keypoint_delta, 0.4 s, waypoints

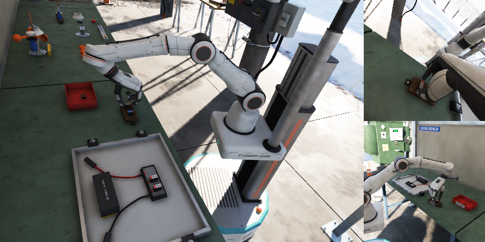R -158 673 936, 0 100 0, 91 0 41, 19, tips 21 38 177, 22 96 178, 9 61 105, -14 57 94, -30 55 85. Camera 716, 9 62 78, 99 -15 0

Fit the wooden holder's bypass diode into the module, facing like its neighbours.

R500500500504500502496500498t500500500i500491500m500500500r500500500l500500500
